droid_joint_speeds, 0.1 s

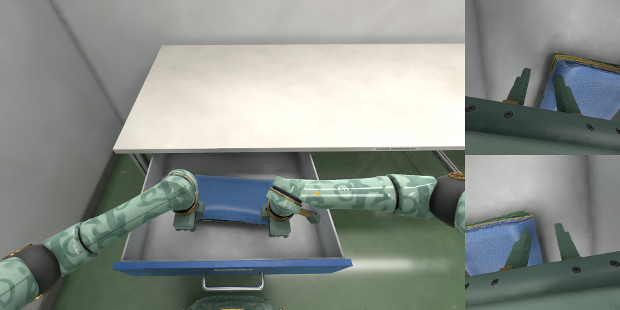R joints 65 34 -99 109 -153 89 149, 357 -122 712, -1 0 -100, -100 5 1, 38. L joints 33 28 -58 107 74 -117 6, 374 122 714, 1 -1 -100, 100 -4 1, 38. Torso joints 293. Base. Head 0 52. Camera 159 0 1322, 62 0 -79, 0 -100 0

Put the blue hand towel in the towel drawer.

[0.14, 0.06, 0.05, 0.18, 0.07, 0.17, -0.03, 0.65, 0.13, 0.03, 0.02, 0.17, 0.30, -0.28, 0.25, 0.66, 0.000, 0.000, 0.000, 0.00, 0.00, 0.00]
